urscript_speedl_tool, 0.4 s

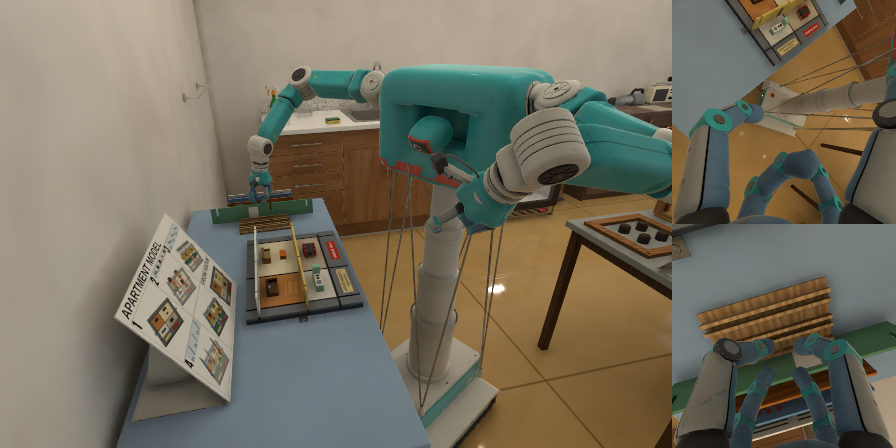R -308 563 1311, -13 99 3, -67 -11 73, 29, tips 0 -21 123, 21 0 123, 0 21 123, -21 0 123. L 192 285 547, -23 76 61, -28 -65 71, 72, tips 0 102 102, 33 0 123, 0 17 79, -33 0 123. Base. Camera 681, -1 46 89, 100 2 0

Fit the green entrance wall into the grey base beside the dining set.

speedl(in_tool([-0.083, 0.107, 0.032, 0.05, 0.07, -0.52]), a=5) # right
rq_move(196) # right
set_thumb([0.000, 0.000, 0.000]) # right
set_index([0.000, 0.000, 0.000]) # right
set_middle([0.000, 0.000, 0.000]) # right
set_ring([0.000, 0.000, 0.000]) # right
speedl(in_tool([0.000, 0.000, 0.000, 0.00, 0.00, 0.00]), a=5) # left
rq_move(110) # left
set_thumb([0.000, 0.000, 0.000]) # left
set_index([0.000, 0.000, 0.000]) # left
set_middle([0.000, 0.000, 0.000]) # left
set_ring([0.000, 0.000, 0.000]) # left
set_base([0.000, 0.000, 0.000])
